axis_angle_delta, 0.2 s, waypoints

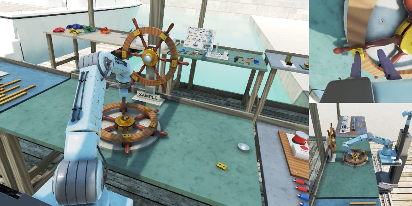R 689 196 81, 0 0 -100, -86 -50 -1, 37. Base. Camera -251 -288 651, 84 26 -48, 34 -94 8

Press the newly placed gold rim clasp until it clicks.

position: 0.0 0.0 -1.0; rotation: -0.29 0.96 -0.01 0.3
base: 0.0 0.0 0.0
